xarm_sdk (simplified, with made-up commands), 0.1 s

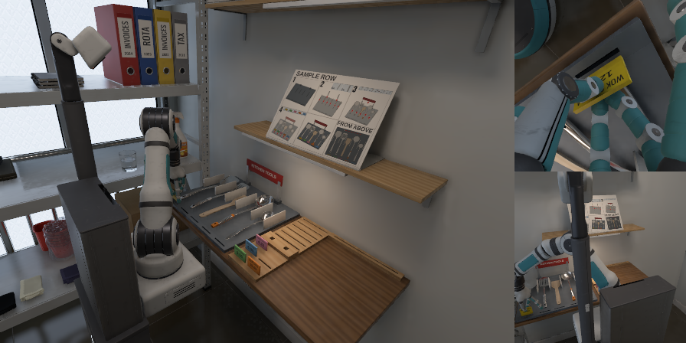R 348 471 55, 0 -1 -100, 100 -1 0, 2, tips 0 -8 146, 89 -29 145, 6 7 146, -6 7 148, -90 -29 145. Base. Camera -200 -707 748, 62 67 -41, 75 -66 6
arm.set_servo_cartesian([348.1, 471.5, 54.9, -179.9, 0.3, 89.7])
arm.set_gripper_position(12)
arm.move_thumb(0.0, -8.4, 145.8)
arm.move_index(89.0, -29.4, 144.8)
arm.move_middle(5.8, 7.4, 146.5)
arm.move_ring(-6.0, 7.5, 147.5)
arm.move_little(-89.5, -29.3, 144.9)
base.move(0.0, 0.0, 0.0)

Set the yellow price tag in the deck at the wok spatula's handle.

arm.set_servo_cartesian([346.5, 471.2, 54.1, -180.8, -0.1, 89.7])
arm.set_gripper_position(0)
arm.move_thumb(0.0, 4.4, 137.9)
arm.move_index(88.6, -29.3, 145.0)
arm.move_middle(-1.9, -2.7, 139.1)
arm.move_ring(1.2, -0.7, 141.5)
arm.move_little(-89.1, -29.3, 144.8)
base.move(0.1, -0.1, 0.0)
